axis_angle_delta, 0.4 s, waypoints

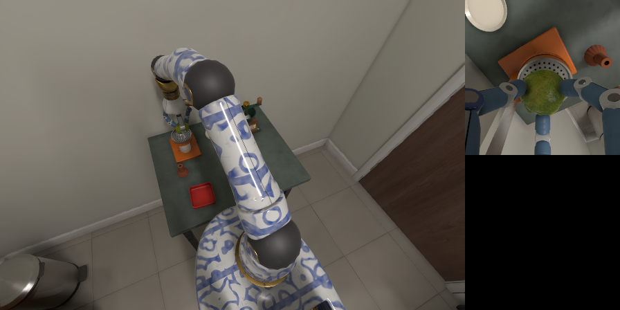R 621 74 175, 0 0 -100, -48 88 0, 41, tips 0 -28 146, 25 15 145, -24 14 146. Base. Head -24 55. Camera 6 121 781, 52 -24 -82, -41 -91 0

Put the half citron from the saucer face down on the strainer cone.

position: 0.2 0.8 -0.8; rotation: 0.98 -0.10 -0.18 0.2; gripper: 2.6; thumb: 0.0 0.8 -0.2; index: -1.0 -0.6 -0.4; middle: 1.0 -0.6 -0.4
base: 0.0 0.0 0.0
head: 0.1 -0.1
